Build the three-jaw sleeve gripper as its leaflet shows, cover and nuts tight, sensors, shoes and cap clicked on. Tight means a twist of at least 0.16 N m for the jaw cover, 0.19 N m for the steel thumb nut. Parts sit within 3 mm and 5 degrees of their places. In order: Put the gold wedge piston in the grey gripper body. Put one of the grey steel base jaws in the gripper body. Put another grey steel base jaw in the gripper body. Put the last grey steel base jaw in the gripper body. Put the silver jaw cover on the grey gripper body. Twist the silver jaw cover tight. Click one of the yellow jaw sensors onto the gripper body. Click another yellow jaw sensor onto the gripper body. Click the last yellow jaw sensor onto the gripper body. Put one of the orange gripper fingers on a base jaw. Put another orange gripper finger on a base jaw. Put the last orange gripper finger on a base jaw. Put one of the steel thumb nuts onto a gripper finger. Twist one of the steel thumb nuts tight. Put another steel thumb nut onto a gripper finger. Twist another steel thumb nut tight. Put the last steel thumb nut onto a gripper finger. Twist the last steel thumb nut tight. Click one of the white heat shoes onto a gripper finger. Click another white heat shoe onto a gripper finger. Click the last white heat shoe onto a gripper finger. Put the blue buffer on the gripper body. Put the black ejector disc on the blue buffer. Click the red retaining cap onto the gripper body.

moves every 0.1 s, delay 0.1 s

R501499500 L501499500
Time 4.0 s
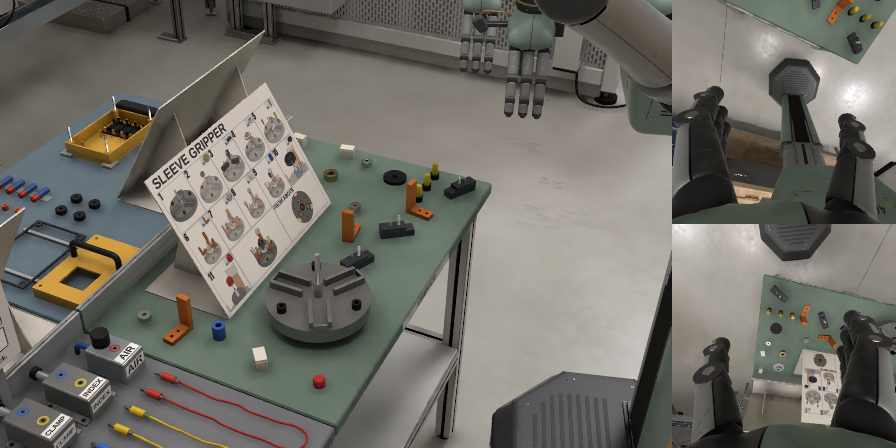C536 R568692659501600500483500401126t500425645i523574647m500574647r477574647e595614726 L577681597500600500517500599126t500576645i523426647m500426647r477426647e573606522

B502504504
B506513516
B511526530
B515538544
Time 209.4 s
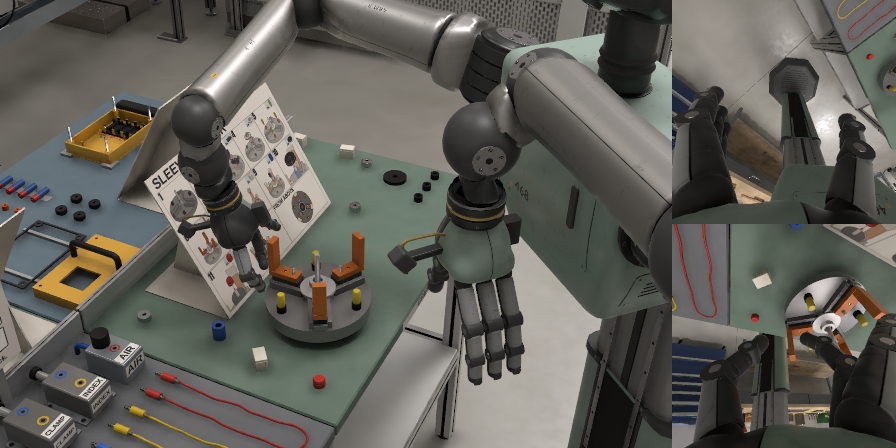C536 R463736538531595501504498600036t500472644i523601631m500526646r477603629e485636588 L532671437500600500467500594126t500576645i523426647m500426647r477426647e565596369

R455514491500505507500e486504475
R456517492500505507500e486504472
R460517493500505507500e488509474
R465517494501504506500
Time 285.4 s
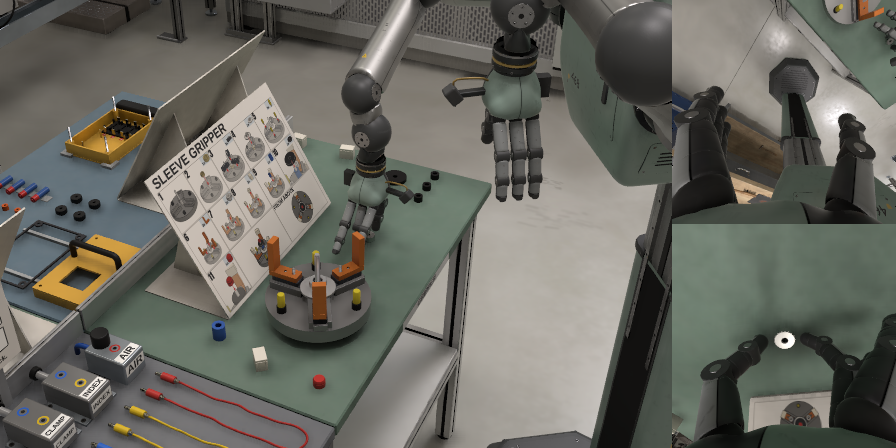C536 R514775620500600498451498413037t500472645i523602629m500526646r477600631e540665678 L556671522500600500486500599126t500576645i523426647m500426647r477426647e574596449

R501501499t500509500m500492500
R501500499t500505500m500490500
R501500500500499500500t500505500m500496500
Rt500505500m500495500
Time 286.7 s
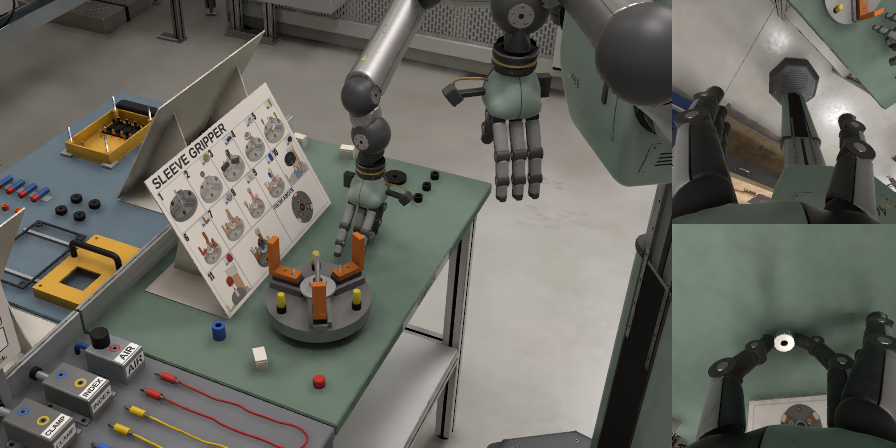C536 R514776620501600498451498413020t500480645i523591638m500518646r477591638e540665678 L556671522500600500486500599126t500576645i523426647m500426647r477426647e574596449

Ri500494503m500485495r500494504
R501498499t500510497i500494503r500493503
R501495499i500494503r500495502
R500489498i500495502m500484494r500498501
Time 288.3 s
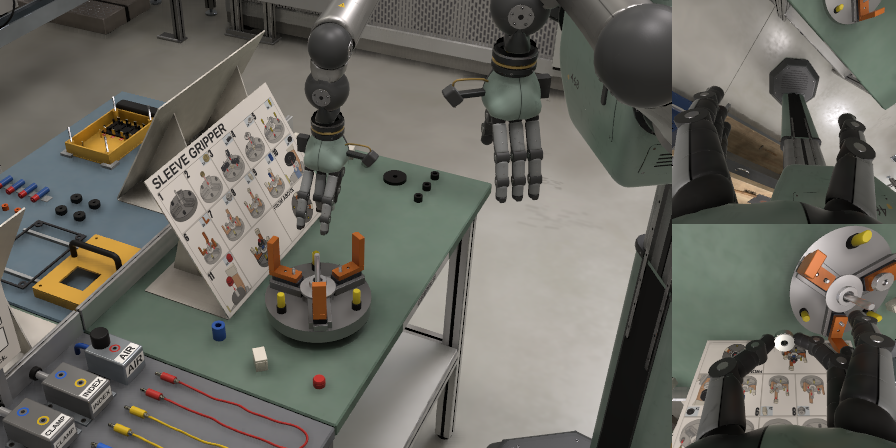C536 R493735589501600498464499407019t500481645i523578645m500518646r477577645e522635650 L556671522500600500486500599126t500576645i523426647m500426647r477426647e574596449

R474521460500494501500
R477529467500495501500
R485530477
R491524486500498501500
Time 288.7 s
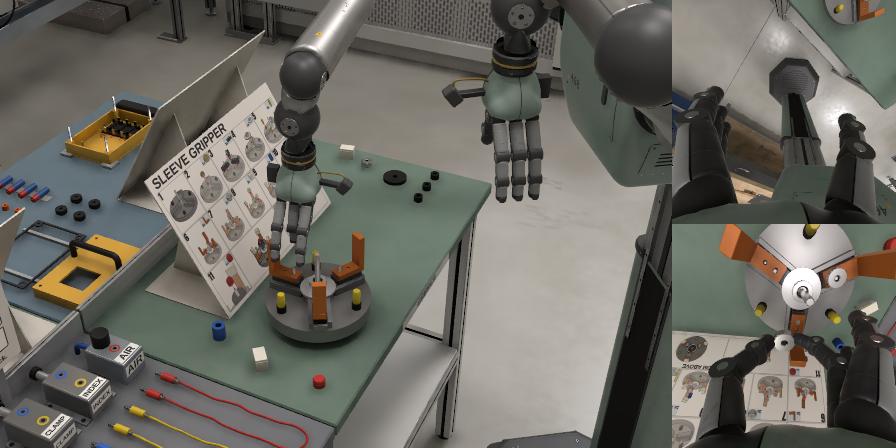C536 R481742571501600499473500404019t500481645i523578645m500518646r477578645e516640629 L556671521500600500486500599126t500576645i523426647m500426647r477426647e574596449

R497516494
R500510500
hold
hold
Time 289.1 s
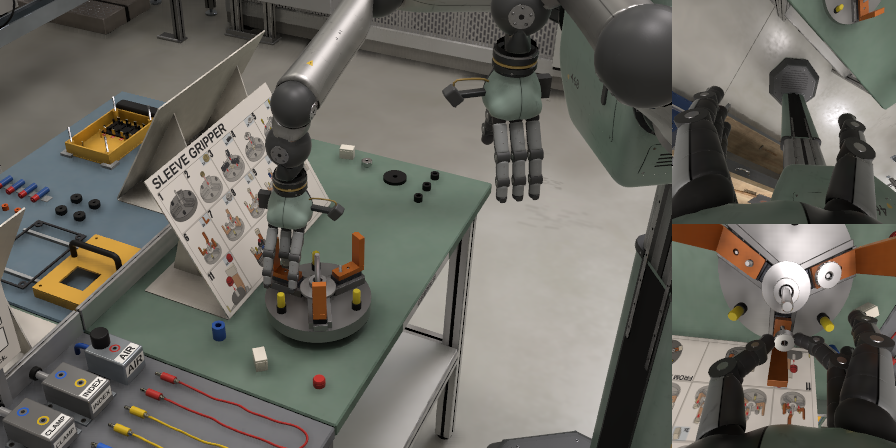C536 R478750567501600499474500403019t500481645i523578645m500518646r477578645e516646622 L556671521500600501486499599126t500576645i523426647m500426647r477426647e574596449

hold
hold
hold
hold
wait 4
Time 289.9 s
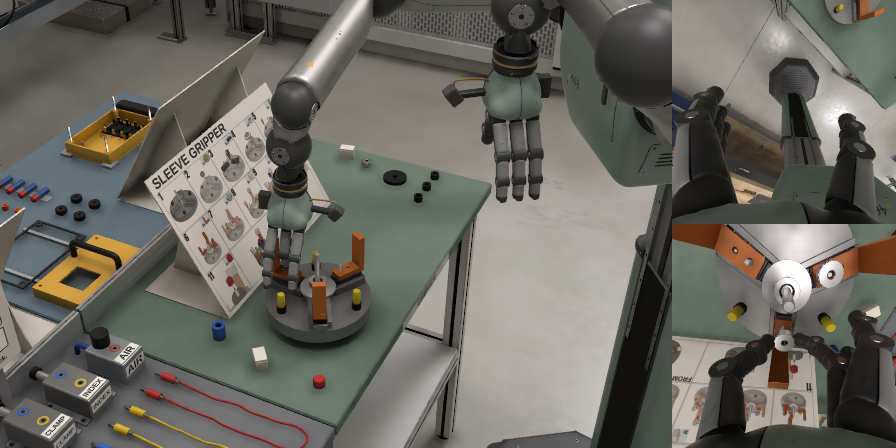C536 R478750568501600499474499403019t500481645i523578645m500518646r477578645e516646623 L556671521500600501486499599126t500576645i523426647m500426647r477426647e574596449

R502500501
hold
R501499501
hold
R501499501499497500500
R502502502498481500500e500496501
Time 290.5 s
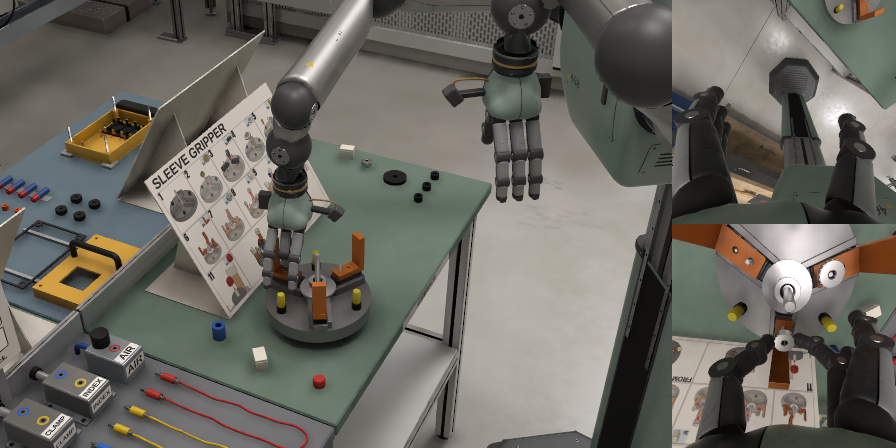C536 R478751568501600499474499403019t500481645i523578645m500518646r477578645e516646623 L556671521500600501486499599126t500576645i523426647m500426647r477426647e574596449

R502505503497467500500
R501505502498476500500
R501505502499491500500
R501505501
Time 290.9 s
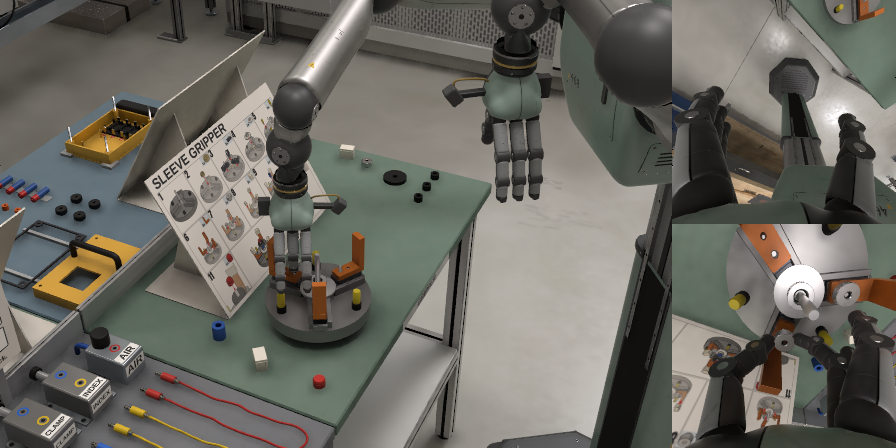C536 R478752568501600496505496400019t500481645i523578645m500518646r477578645e516644624 L556671521500600501486499599126t500576645i523426647m500426647r477426647e574596449

R501504501
hold
hold
R502499500
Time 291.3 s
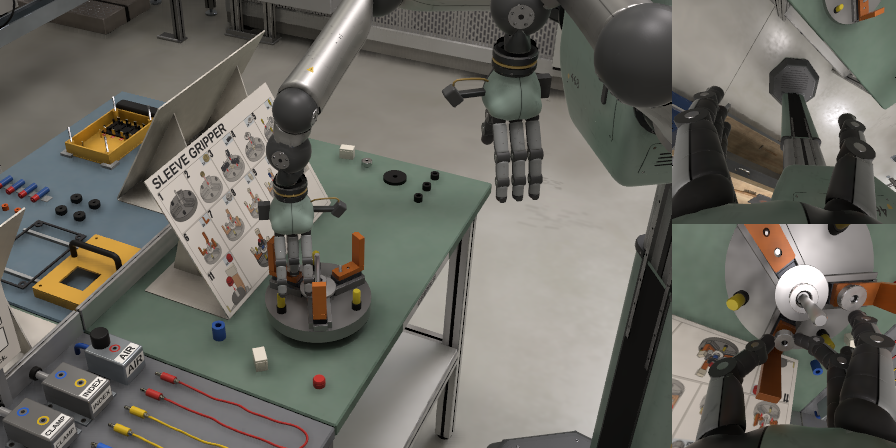C536 R478755568502600496508496400019t500481645i523578645m500518646r477578645e516646624 L556671521500600501486499599126t500576645i523426647m500426647r477426647e574596449

hold
hold
hold
R501502501
R501504501
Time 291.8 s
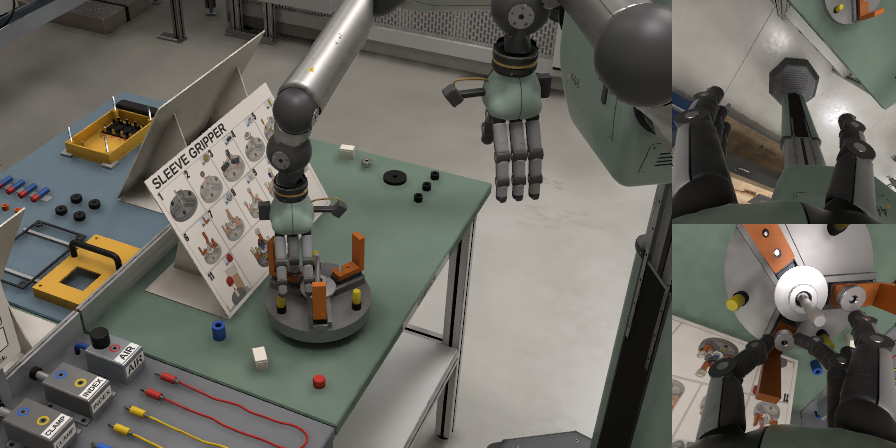C536 R478755568502600496508496400019t500481645i523578645m500518646r477578645e516646624 L556671521500600501486499599126t500576645i523426647m500426647r477426647e574596449

hold
hold
R502501501500519500500t500508497m500487495
R502502501499539499500t500503499m500495498e500510504
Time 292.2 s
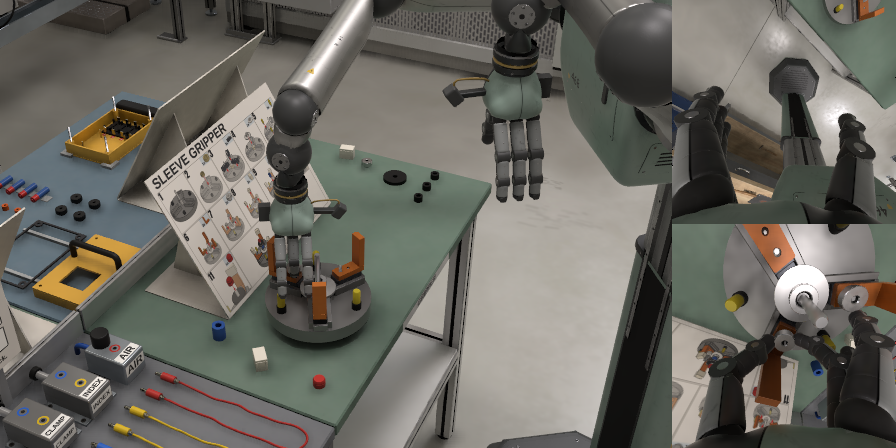C536 R478755568501600495508495400019t500481645i523578645m500518646r477578645e516646624 L556671521500600501486499599126t500576645i523426647m500426647r477426647e574596449

R502502501499546499500t500501500m500499500
R502501501500547499500m500499500
R502501501500547500500i500524484m500495499r500524485
R501501502500547500500t500506498i500520488m500489496r500521488
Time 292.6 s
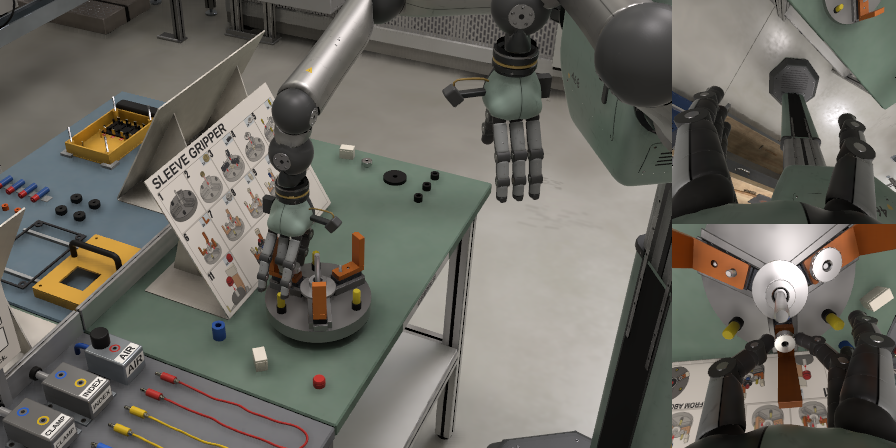C536 R479756568500600495448496415021t500480645i523578645m500520647r477578645e516651626 L556671521500600501486499599126t500576645i523426647m500426647r477426647e574596449

R501500501500545499500t500509497i500509495m500484494r500509495e500510497
R502499501501543499500t500506498i500495503m500490497r500495503
R502499501501528500500t500501500i500494504m500497500r500495504
R502499501500507500500t500499500m500501500r500498501
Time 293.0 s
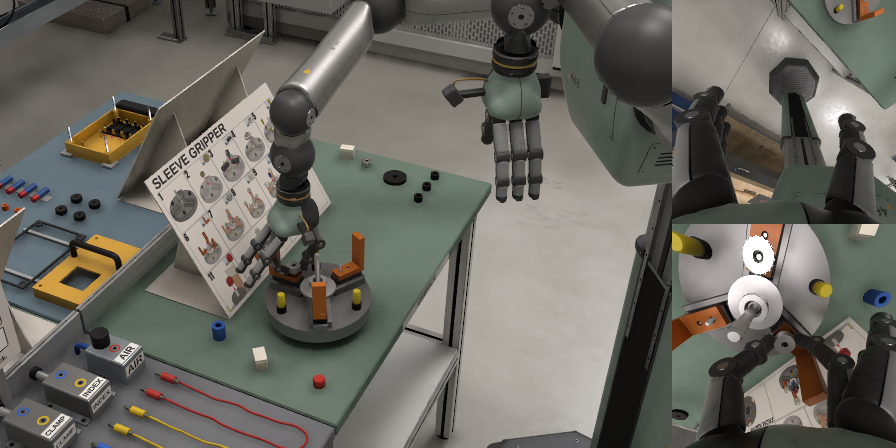C536 R478756568499600497406498466019t500481645i523593637m500518646r477593637e516656627 L556671521500600501486499599126t500576645i523426647m500426647r477426647e574596449

R501499501499482500500t500498500m500501500
R501499501500464501500m500501500r500499500
R501499501500456501500t500498500m500501500
R501499500500454500500t500496500m500503500e500488495
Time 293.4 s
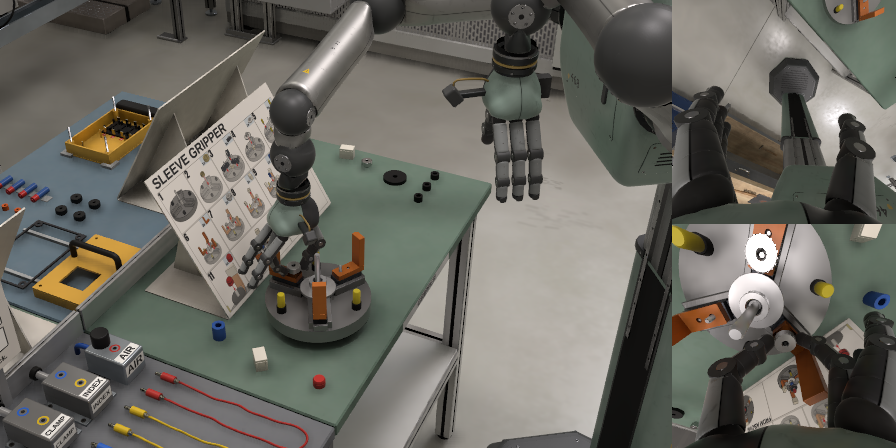C536 R478756568499600496414497450023t500480645i523590639m500521647r477590638e516655627 L556671521500600501486499599126t500576645i523426647m500426647r477426647e574596449

R501499500499455500500t500493500i500504497m500506499r500504497
R501498500499455501500t500502500i500513491m500497500r500512491
R501499501500455501500t500503500m500495499e499488492
R500499501500457501500t500508498i500505496m500488497r500505497
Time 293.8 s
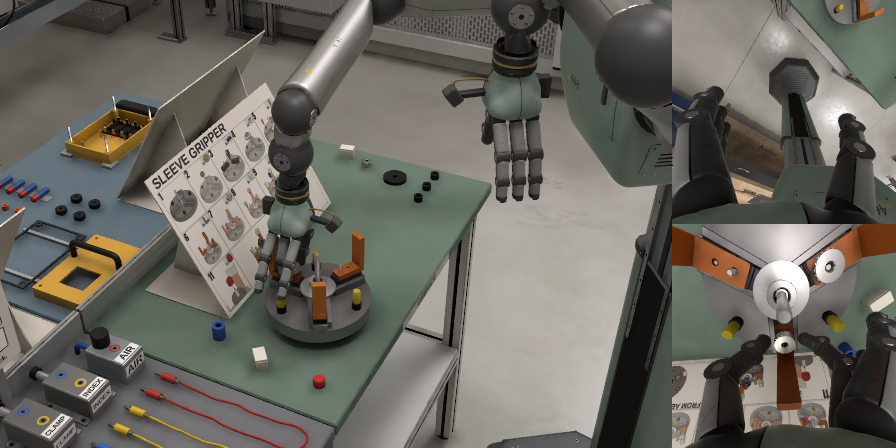C536 R478756568501600495466495406031t500476645i523594636m500524647r477595635e516650626 L556671521500600501486499599126t500576645i523426647m500426647r477426647e574596449

R501499500500472500500t500501500i500503497m500499500r500503498
R501499501500493500500t500501500i500502499m500499500
R501498501500517500500t500505499i500499501m500492498r500499501
R502497501500537500500t500511496i500495504m500484494r500495504
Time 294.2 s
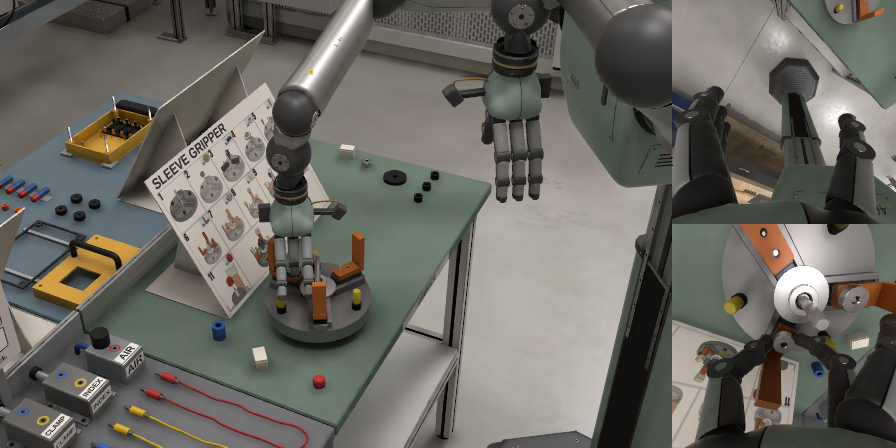C536 R478756568502600495506495400022t500479645i523602630m500519646r477602630e516647624 L556671521500600501486499599126t500576645i523426647m500426647r477426647e574596449

R502498501500544499500t500512496i500494505m500482493r500493506e501509503
R502499501500546499500t500513496i500494505m500482493r500493505
R501499500500546500500t500512496i500494505r500494505
R502498501500546500500t500511496i500493505m500483494r500493505
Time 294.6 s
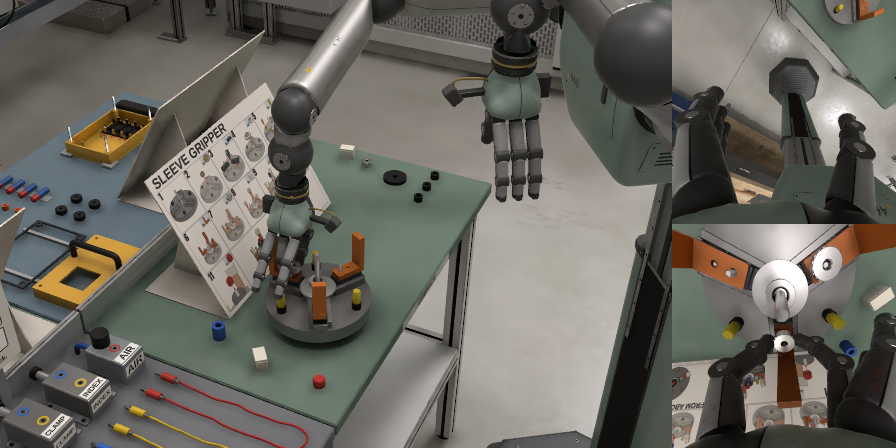C536 R478756568500600495448496415018t500481644i523597634m500517646r477596635e516651626 L556671521500600501486499599126t500576645i523426647m500426647r477426647e574596449

R502498501500546500500t500510496i500493504m500485494r500493504
R502499501501543499500t500507498i500496503m500489496r500496502e501509496
R501499501501528499500t500502499i500502499m500496499r500502499
R501499501500507500500t500499500i500505497m500499500r500505497
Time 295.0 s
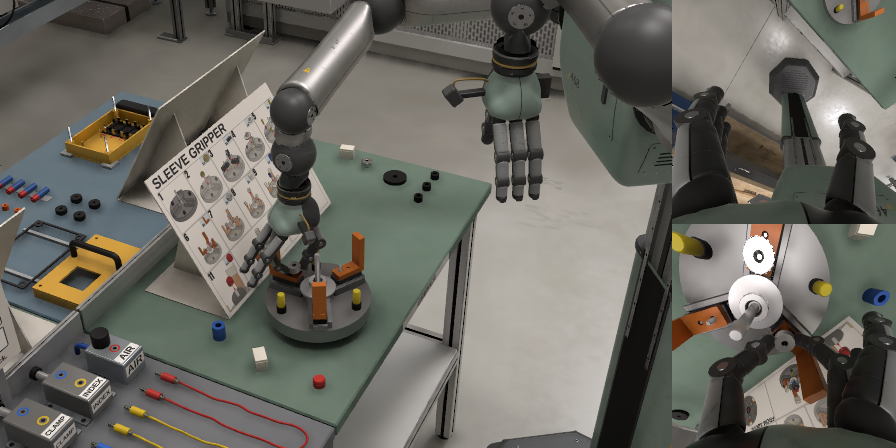C536 R478755568499600497406498467019t500481644i523589639m500518646r477587641e516656627 L556671521500600501486500599126t500576645i523426647m500426647r477426647e574596449

R502499501500483501500m500501500r500504497
R502499501500464501500t500499500
R501499501499455500500t500499500m500500499r500503498
R501499501499454500500t500497500m500502499e498487495
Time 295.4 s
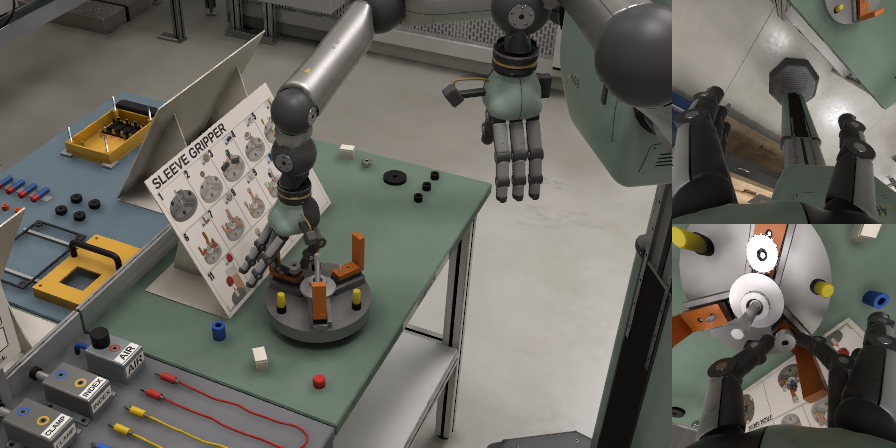C536 R478755568498600497414497450023t500480645i523593637m500520647r477589640e516655627 L556671521500600501486499599126t500576645i523426647m500426647r477426647e574596449

R501499500500454501500t500493500i500503498m500505499
R501498500500454501500t500502500i500509492m500501500r500511490
R501498500500454500500t500504499i500507494m500495499
R500498500499458500500t500510498i500502498m500487497r500505495
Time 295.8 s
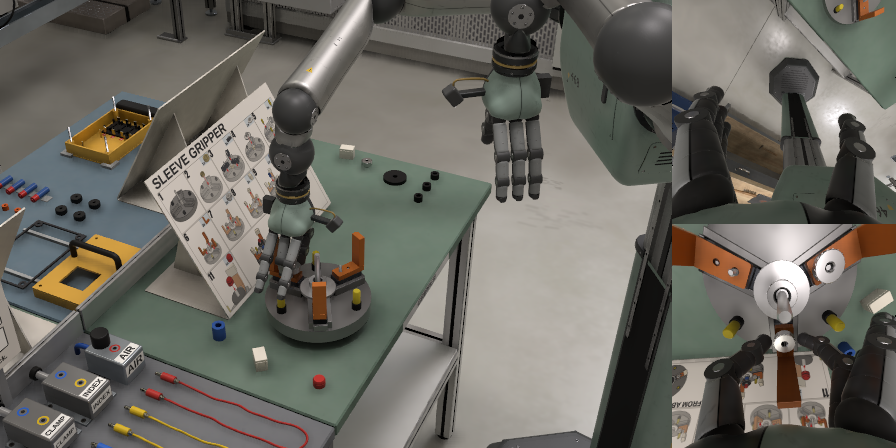C536 R479756568500600495466495406030t500476645i523598634m500524646r477594636e516649626 L556671521500600501486499599126t500576645i523426647m500426647r477426647e574596449

R501499501500472501500t500501500i500504496m500500501r500506495
R500499501500493501500m500502501
R501499500500517500500t500504499i500504497m500494499r500504496
R501500501500536499500t500509497i500501500m500486495r500498501e500508501
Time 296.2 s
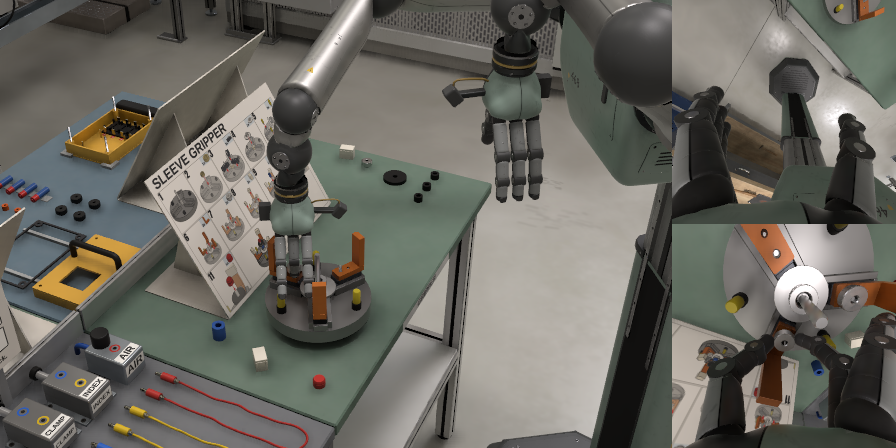C536 R478755568502600495506495400023t500480645i523598634m500520646r477600632e516647625 L556671521500600501486500599126t500576645i523426647m500426647r477426647e574596449

R502500500500544499500t500512495i500496503m500482493r500494505
R502499500500546500500t500511496i500493505m500484494r500494505
R502500501500547500500t500512496i500493505m500483494r500494505
R502499501500546499500r500493505e500512499
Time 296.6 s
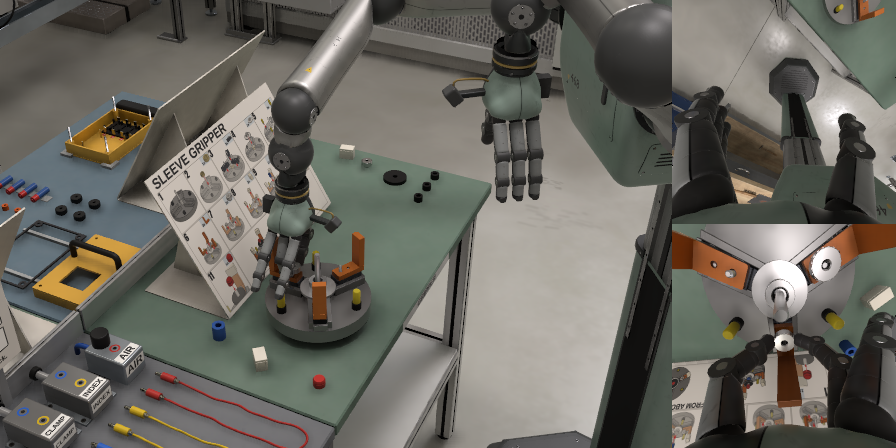C536 R478755568500600495447496415019t500481644i523593637m500518646r477596634e516651627 L556671521500600501486499599126t500576645i523426647m500426647r477426647e574596449

R502499501500545499500i500499500r500493504
R502500501501542500500t500508497m500486495r500496503
R501499501501527500500t500503499i500502499m500495499r500502499
R501499501500508500500t500499500m500500499r500505497
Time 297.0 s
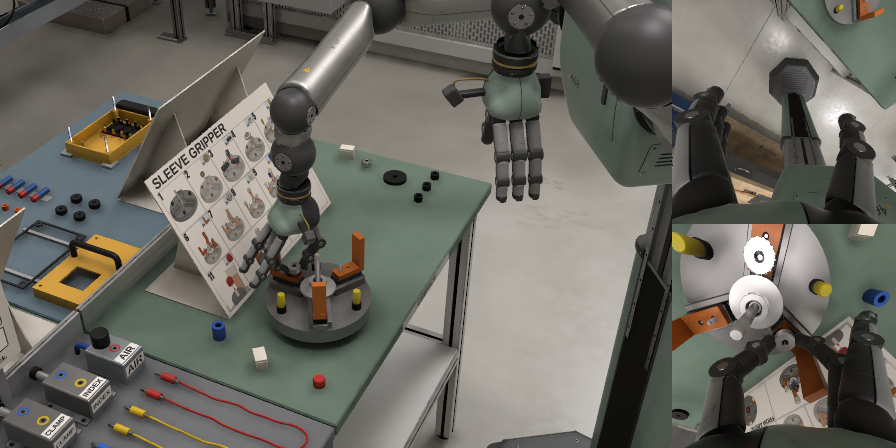C536 R478755568498600497406497466019t500482644i523585643m500518646r477589640e517656628 L556671521500600501486499599126t500576645i523426647m500426647r477426647e574596449

R501500501499483500500m500501500e499494498
R501500501499463500500t500499500
R501499501500455501500t500499500m500501500
R501498500500454501500t500497500m500502500
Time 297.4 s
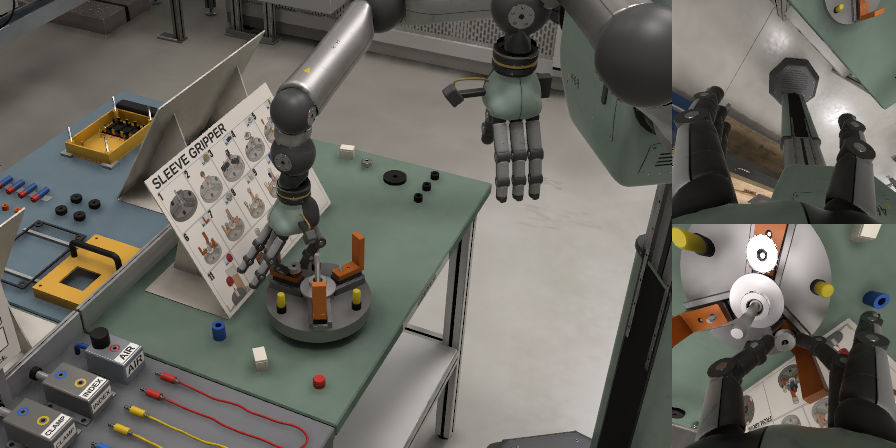C536 R478756568499600496414497449022t500480644i523588641m500520646r477593637e516654627 L556671521500600501486499599126t500576645i523426647m500426647r477426647e574596449

R501499500500454501500t500493500i500505496m500505500r500503498
R500499500500454501500t500500501i500515488m500500501r500509492e499487492
R501499501500454500500t500503500i500514489m500496500
R501498501500457500500t500504500m500496500
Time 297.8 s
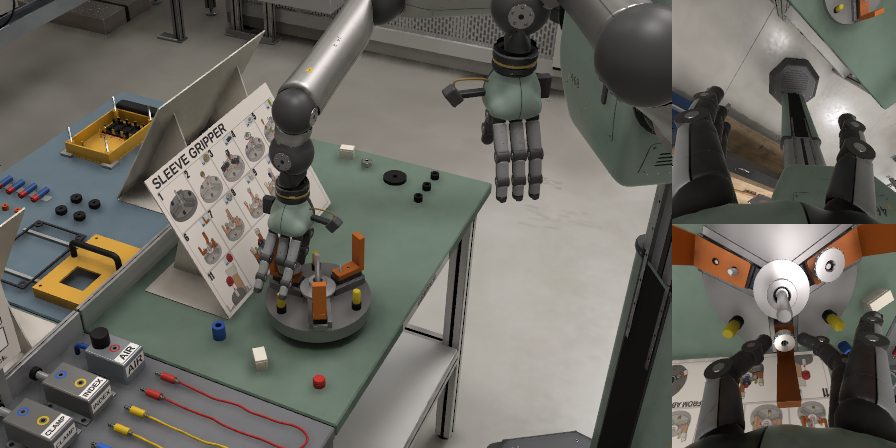C536 R478756568500600495466495406030t500476645i523591639m500524646r477595635e516650626 L556671521500600500486500599126t500576645i523426647m500426647r477426647e574596449

R501499501499473500500t500501500m500499500
R500498500499493500500t500505499i500501499m500492498r500504497
R501499501500517500500t500510497i500497503m500485495r500500499
R502500501501536500500t500513495i500493506m500481492r500496503
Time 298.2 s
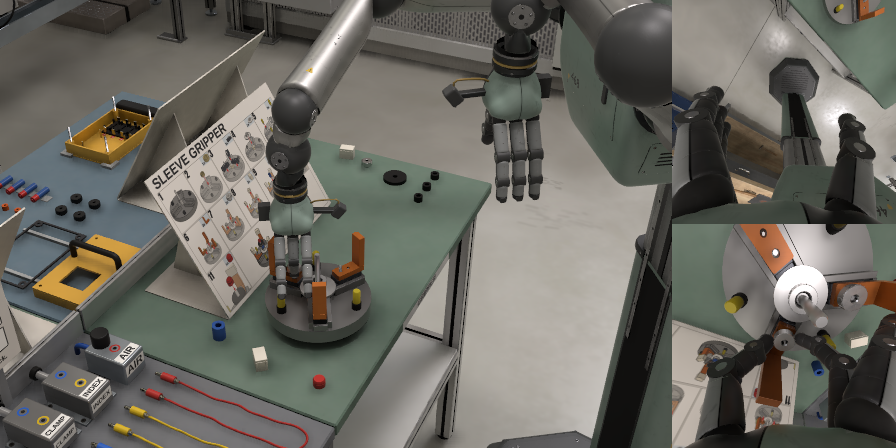C536 R478755568502600494505494400022t500479645i523602630m500519646r477599633e516647625 L556671521500600501486500599126t500576645i523426647m500426647r477426647e574596449

R502500501500545500500m500483493r500494505e500510503
R502500501500546500500i500492506r500494505
R502499501500546499500t500511496i500493505m500483494r500493505
R502499501500546499500
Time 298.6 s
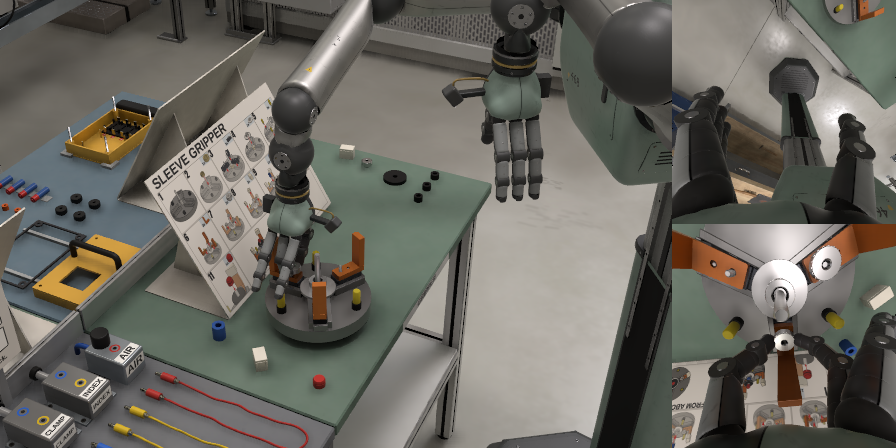C536 R478755568500600495447496415018t500482644i523595636m500518646r477595636e516651627 L556671521500600501486499599126t500576645i523426647m500426647r477426647e574595449

R502499501500546499500t500512496i500495503m500482493r500495503
R502500501500543500500t500511496i500496503r500495503e500509498
R502500501501526500500i500496502m500483493r500495503
Rt500510497i500497502m500484494r500495503
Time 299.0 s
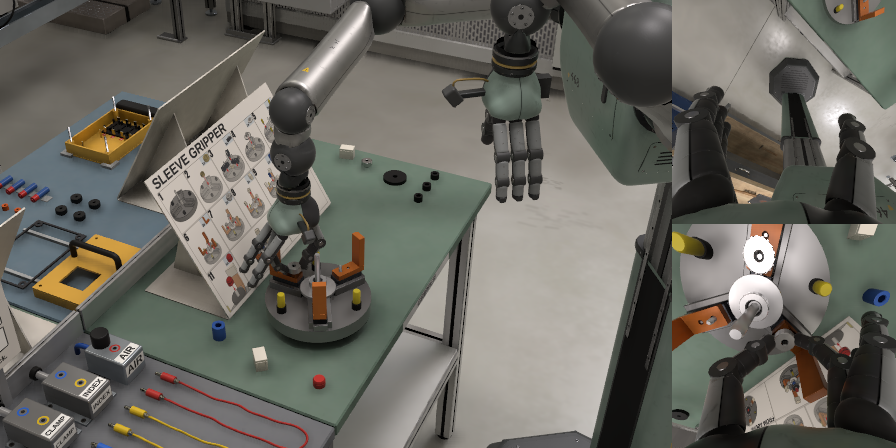C536 R478755568499600496409497460018t500482644i523589640m500518646r477589640e517656628 L556671521500600501486499599126t500576645i523426647m500426647r477426647e574596449

R501499501500501500500i500499500
Ri500498501
Rt500507497i500499500m500488496
R501500501500501500500t500503499m500496499r500501500
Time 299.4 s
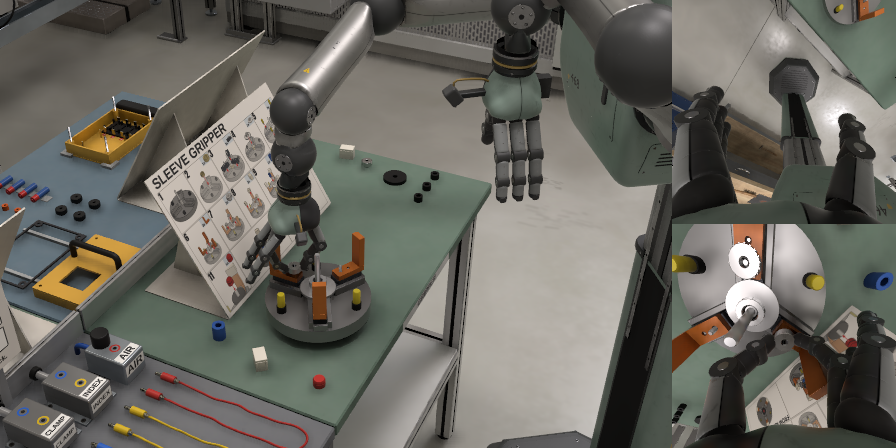C536 R478755568498600497403498474018t500482645i523585642m500518646r477583643e516656627 L556671521500600501486499599126t500576645i523426647m500426647r477426647e574596449

R501500501500498500500t500499500i500501500m500501500
R501499501500482500500
R501499501500464500500t500499500r500501499
R501499500499456501500t500499500m500501500r500502498
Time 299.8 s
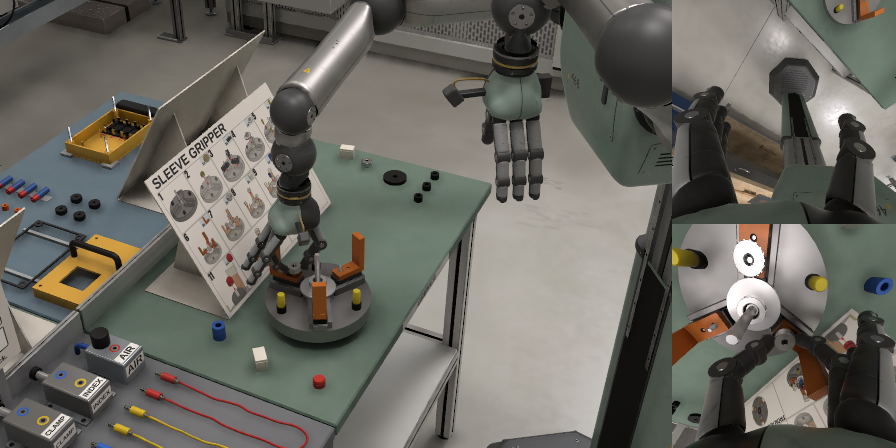C536 R478755569498600497407498464022t500480645i523586642m500520646r477585643e516655627 L556671521500600501486499599126t500576645i523426647m500426647r477426647e574596449

R501499500499454501500t500497500m500502500
R501499500500454500500t500492500i500505496m500506500r500505497e499488492
R501498500500454501500t500501500i500517487m500499500r500520485
R500498500500454501500t500501500m500499500
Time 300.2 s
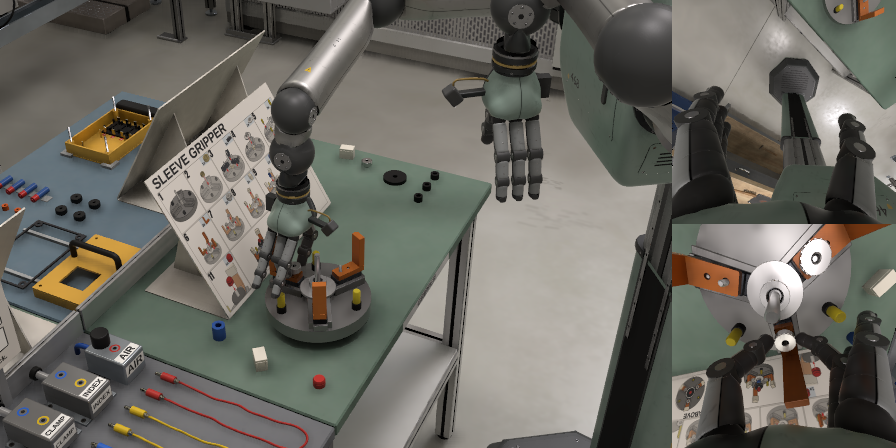C536 R479756568500600495450496413027t500477645i523586642m500522646r477583644e516651627 L556671522500600500486500599126t500576645i523426647m500426647r477426647e574596449

R501499501500457500500t500508499i500509493m500490498r500514489
R501499501500473500500t500501500i500504496m500499500r500509493
R501499501500493500500t500502500i500502498m500498500
R501499500500517500500t500503499i500501499m500496499r500504496e500503499
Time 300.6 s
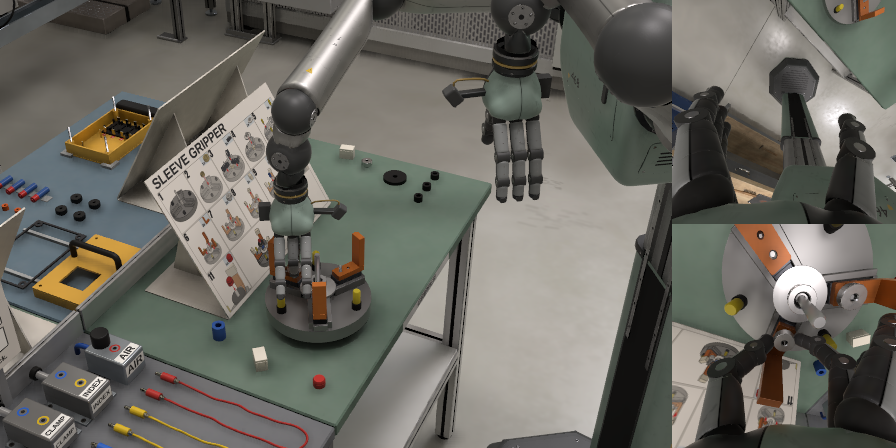C536 R479755568502600495503495400022t500480645i523600631m500519646r477597634e516647625 L556671521500600501486500599126t500576645i523426647m500426647r477426647e574596449

R501500500500536500500t500508497i500496504m500488496r500499501 Le500501500
R502499501500545500500t500512495i500494505m500482493r500494505
R502499501500546500500i500494505
R502500501500546499500t500512496i500494505m500483493r500494505
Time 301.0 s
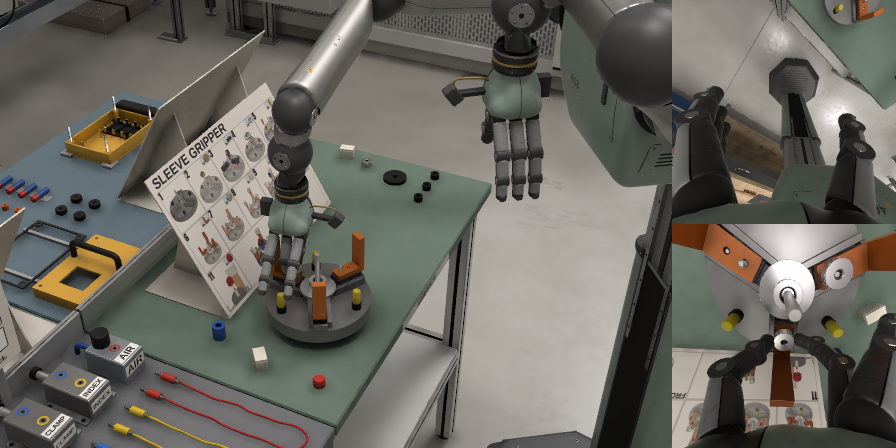C536 R478755568501600495471495404020t500480644i523600631m500518646r477601631e516649626 L556670521500600501486499599126t500576645i523426647m500426647r477426647e574595449

R502499501500545499500i500493505r500494505
R502499501500546500500i500493505r500493505e501509500
R502499501500542500500t500508497i500496502m500487495r500496503
R502499501500527500500t500503499i500502499m500495499r500502499
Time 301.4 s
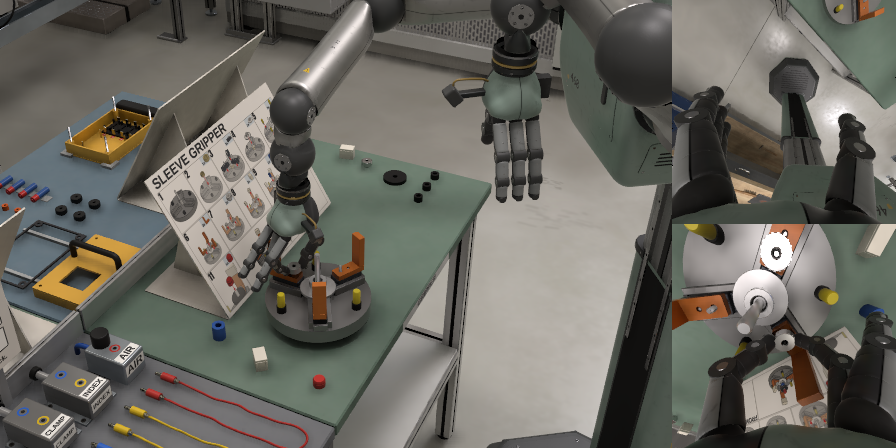C536 R478755568499600496412497452018t500482644i523591638m500518646r477592638e516655628 L556671521500600501486499599126t500576645i523426647m500426647r477426647e574596449

R501499501500507500500t500499500i500505497m500500501r500505497
R501499501500483500500m500501500
R501499501500464500500t500499500
R501499500500456501500t500499500m500500499
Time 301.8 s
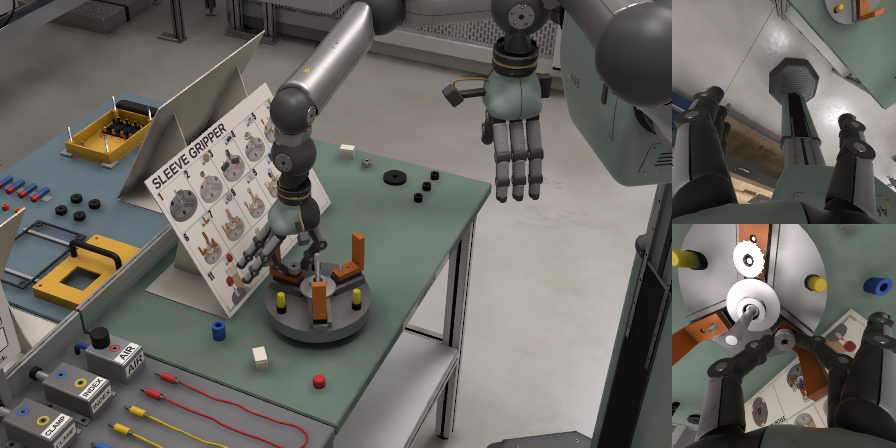C536 R478755568498600497407497464022t500480644i523594637m500520647r477594637e516656628 L556671521500600501486499599126t500576645i523426647m500426647r477426647e574596449

R501499500500454501500t500496500m500502500e499488495
R501499500500455500500t500493500i500503497m500505500r500503498
R501498501500454500500t500500501i500509493m500500501r500508494
R501499501499454501500t500499500m500499500
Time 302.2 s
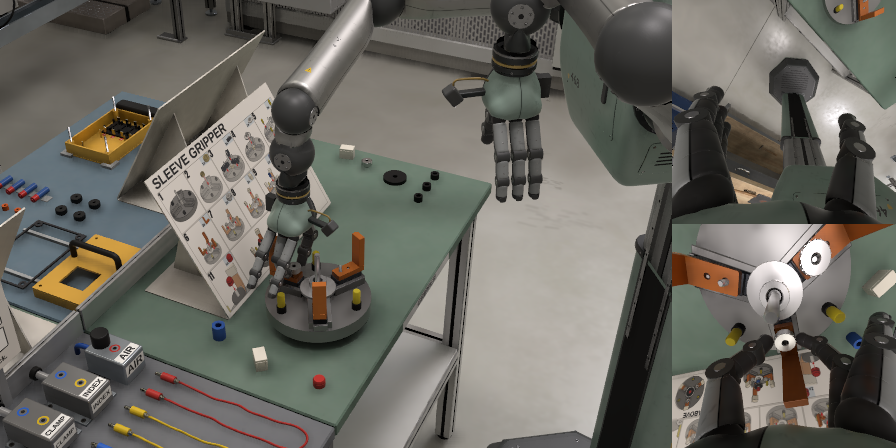C536 R478755568500600495450496413027t500477644i523594636m500522646r477596635e516651626 L556671522500600500486500599126t500576645i523426647m500426647r477426647e574595449

R500499500499458501500t500506499i500504497m500491498r500503497e498489492
R501499501500473500500t500501500i500502498m500499500r500502498
R501498500500492500500t500503500i500501499m500497500
R501500501500517500500t500502500m500495499
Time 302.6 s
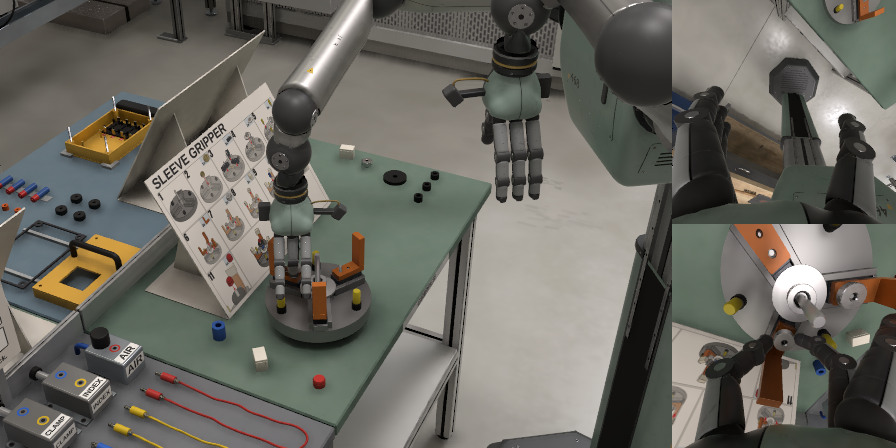C536 R478755568502600494505494400023t500479644i523602630m500519646r477599632e516647624 L556671521500600500486500599126t500576645i523426647m500426647r477426647e574596449

R501500501500537500500t500508498i500499501m500487496r500499500
R502500501500545500500t500512496i500495504m500482493r500496503
R502499501500546499500i500493505r500494505e501512503
R502499501500545499500t500512496i500493505m500482493r500495503
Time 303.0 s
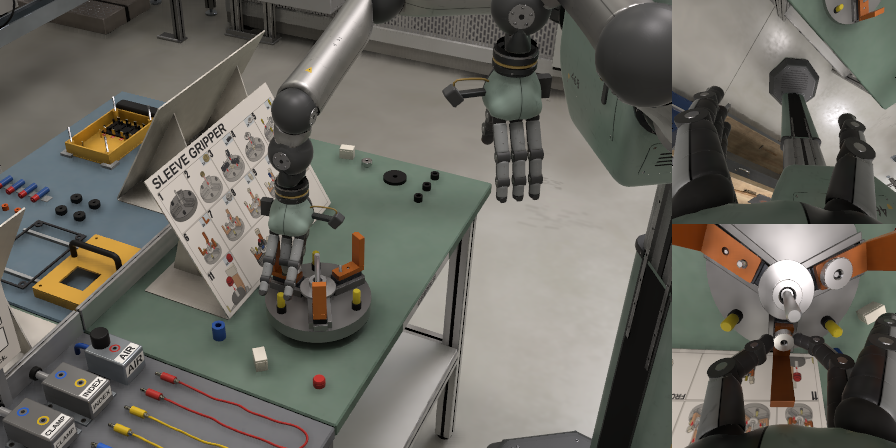C536 R478755568501600495471495405020t500480644i523599632m500518646r477597634e516651627 L556671521500600501486499599126t500576645i523426647m500426647r477426647e574596449

R502500501501546499500i500493505r500497502
R502499501501547500500i500493504e501510498
R502499501500543500500t500508497i500496503m500486495r500497502
R502499501500527500500t500503499i500501499m500495499r500499501
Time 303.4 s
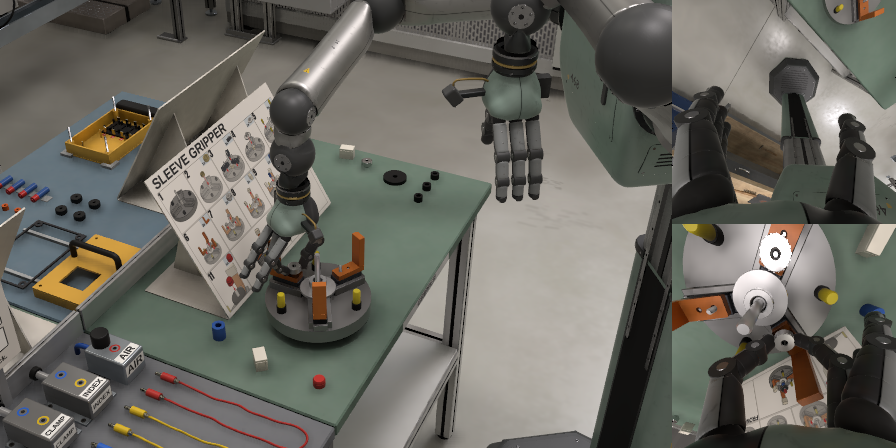C536 R478755568499600497412497453018t500481644i523589639m500518646r477590639e516655627 L556671521500600501486499599126t500576645i523426647m500426647r477426647e574596449

R501500501500507500500t500499500i500505497m500501500r500501499
R501499501500483500500
R501499501500464500500t500499500r500501499
R501499501500455501500t500499500m500500499r500504497e498490496
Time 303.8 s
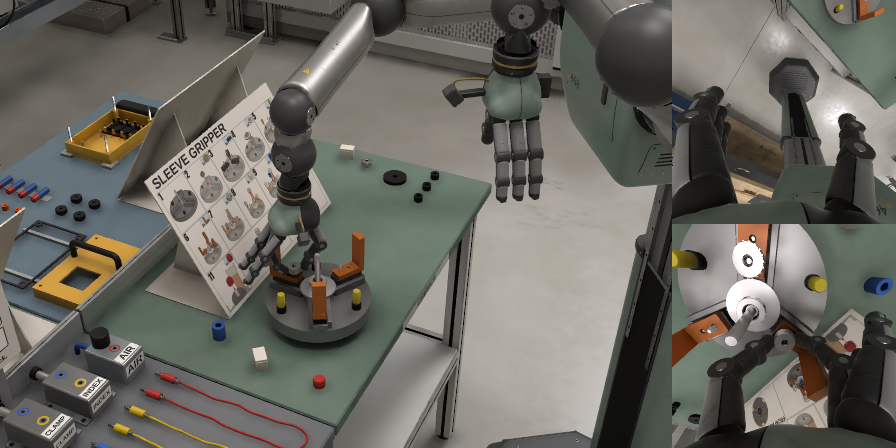C536 R478755568498600497405497470021t500480644i523591638m500519646r477590640e517656628 L556671521500600501486499599126t500576645i523426647m500426647r477426647e574596449

R501499500499453501500t500496500m500502500r500505497
R501499500499454500500t500493500i500503498m500505500r500507495
R501499501500455500500t500501500i500510492m500500501r500514489e498488491
R500498500500454501500t500500501m500499500r500512490
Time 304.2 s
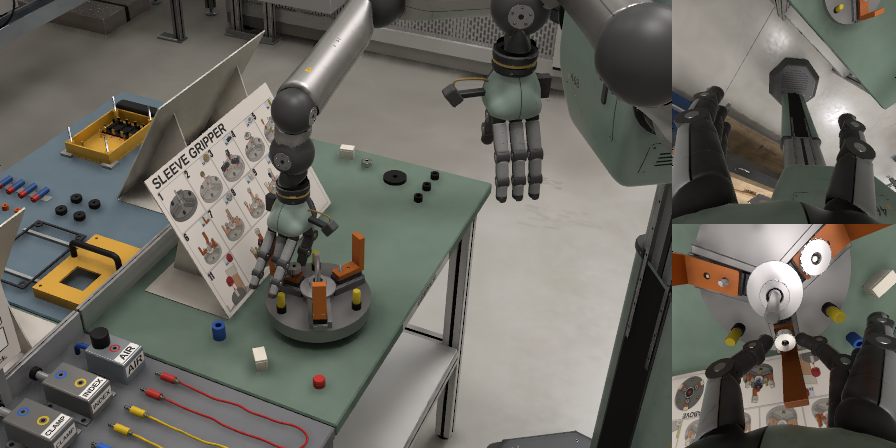C536 R479756568500600495450496413027t500477644i523594637m500522646r477591639e516652627 L556671521500600501486500599126t500576645i523426647m500426647r477426647e574596449

R500498500500457501500t500506499i500505495m500491498r500506495
R501499500500473500500t500501500i500503497m500499500r500504497
R501499501500494500500t500503500m500497500
R501499501500517500500t500504499i500500501m500495498r500499500
